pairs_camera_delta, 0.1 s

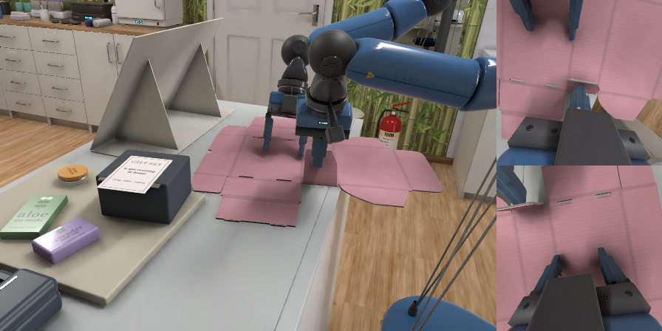R 81 -40 901, -14 99 -1, -99 -14 9, 70. L 136 -13 774, 2 72 69, 99 9 -12, 0. Base. Camera 381, 3 -90 -44

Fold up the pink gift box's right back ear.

R: position x=+2 y=+13 z=+5 rotation rx=+0.4 ry=-0.3 rz=+0.9 grip=+1 | L: position x=+1 y=+10 z=+27 rotation rx=+0.3 ry=+0.1 rz=-0.2
